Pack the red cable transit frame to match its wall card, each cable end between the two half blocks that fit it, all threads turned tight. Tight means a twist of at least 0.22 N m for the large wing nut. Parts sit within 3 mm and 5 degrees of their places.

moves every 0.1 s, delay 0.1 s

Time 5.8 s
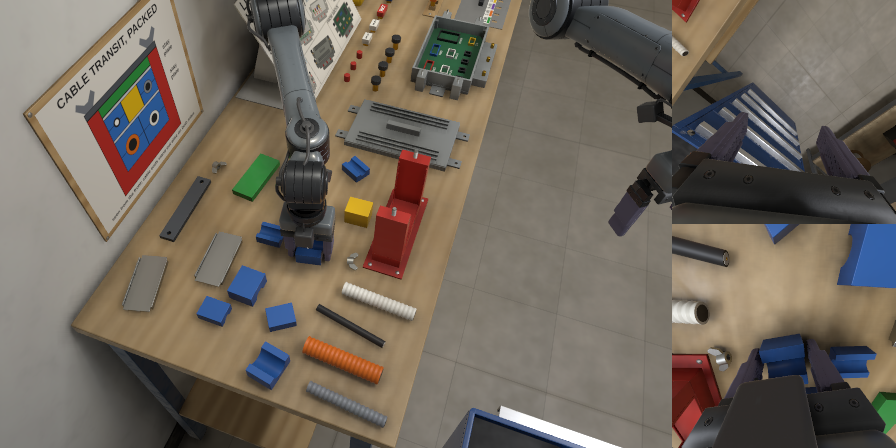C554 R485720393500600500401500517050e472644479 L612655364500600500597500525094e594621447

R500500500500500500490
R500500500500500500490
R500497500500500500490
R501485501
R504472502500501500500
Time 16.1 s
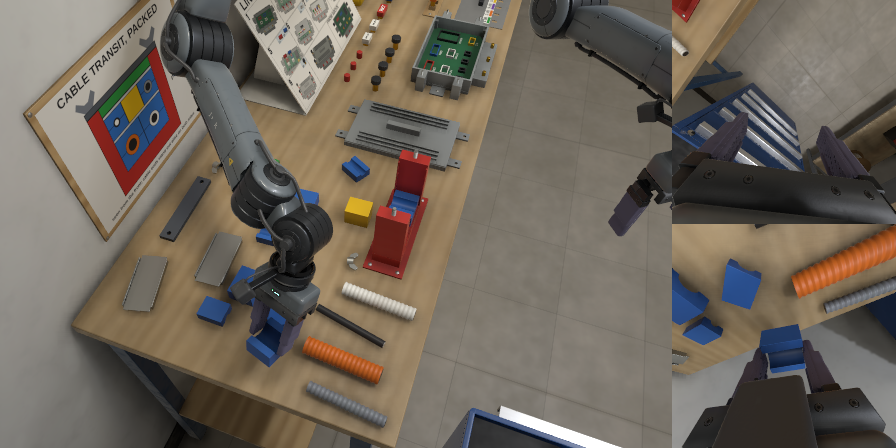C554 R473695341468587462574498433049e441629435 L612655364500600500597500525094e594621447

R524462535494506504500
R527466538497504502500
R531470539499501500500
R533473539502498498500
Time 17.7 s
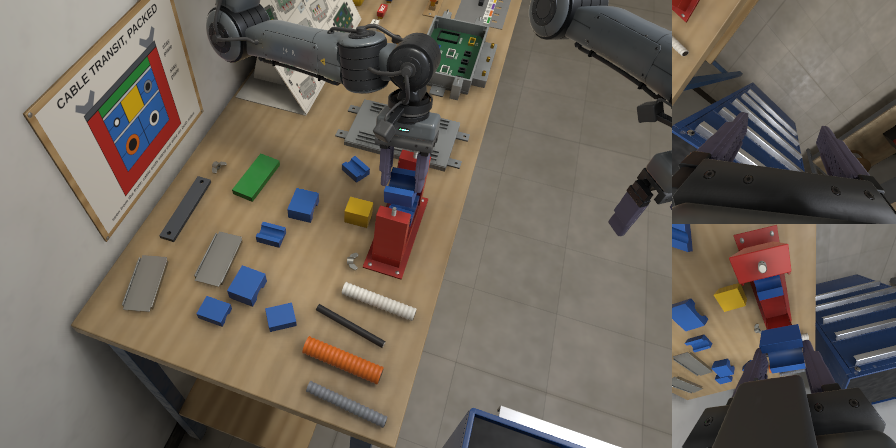C554 R527676399499595470593490464049e455642465 L612655364500600500597500525094e594622447

L500500500
hold
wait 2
R500505500
R499510500
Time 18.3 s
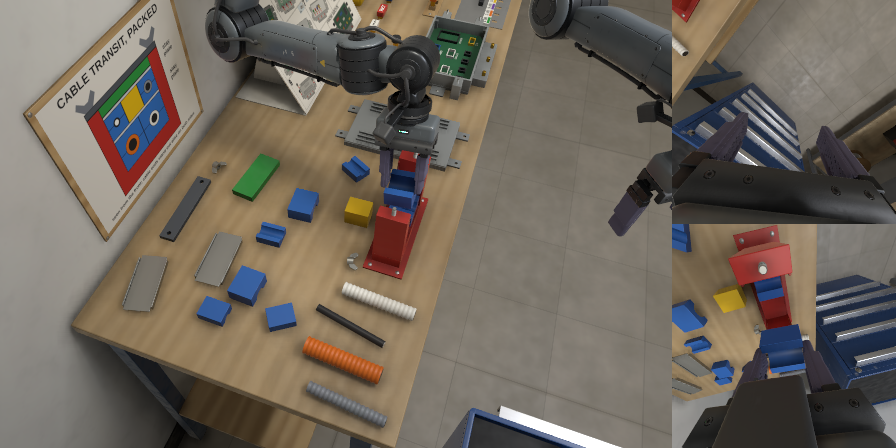C554 R527676399499595470593489464049e455642465 L612655364500600500597500525094e594622447

R499509500
R500505500
R499503500
R498503500501500501500
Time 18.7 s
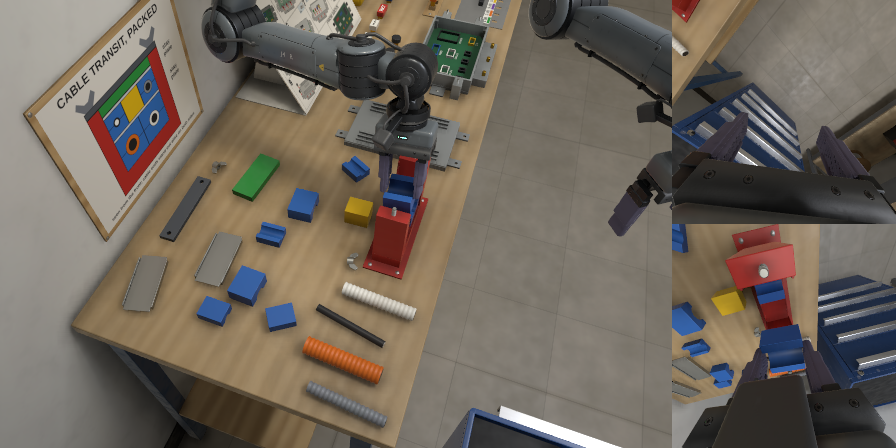C554 R527680399499595470593489464049e453642464 L612655364500600500597500525094e594622447

R499504500502500504500
R501507499503500508500
R501511498503500507500
R501515499502500504500
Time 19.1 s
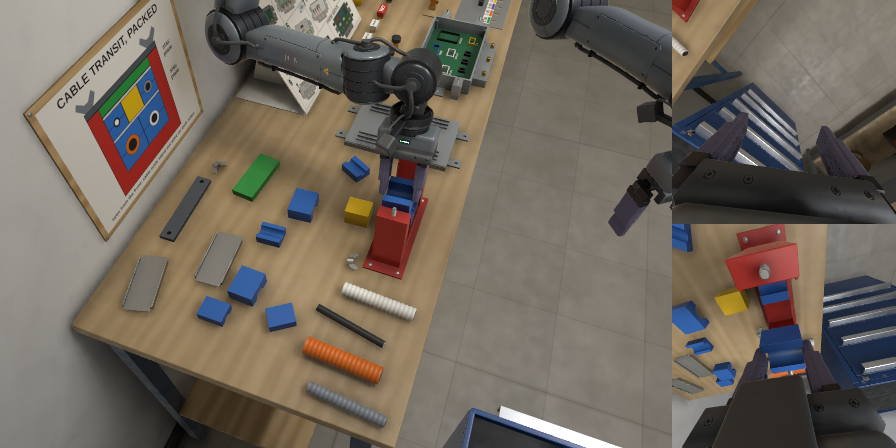C554 R527682399493596473593496464049e456642462 L612655364500600500597500525094e594622447

R500521499
R500526498
R500530499
R499531499
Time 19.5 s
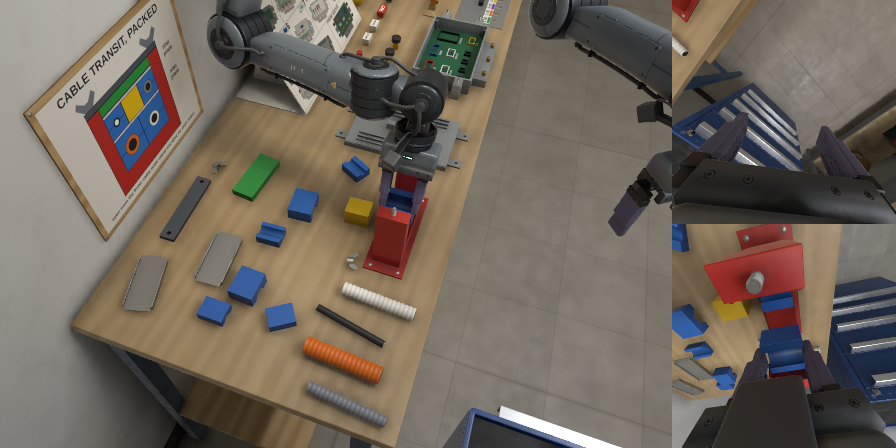C554 R527693398490596475593500464049e455641458 L612655364500600500597500525094e594622447

R499530499
R500527499
R500521499
R499514499
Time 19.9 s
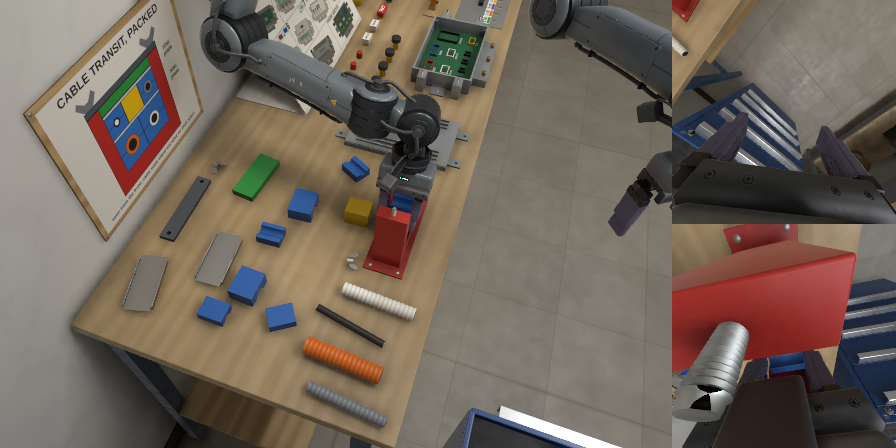C554 R527704398490596475593500464049e454640454 L612655364500600500597500525094e594622447

R499509499
R500506499
hold
hold
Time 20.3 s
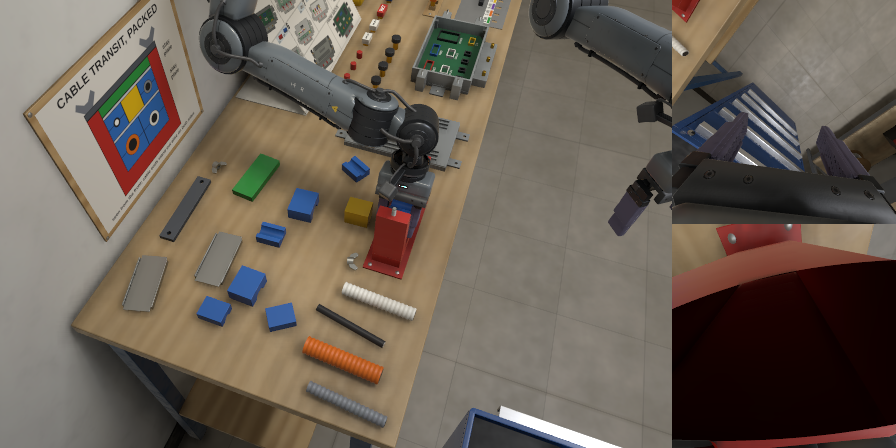C554 R527708398489596475593501464050e455640453 L612655364500600500597500525094e594621447

R501502499
R501501499
R500501500
R498501500
hold
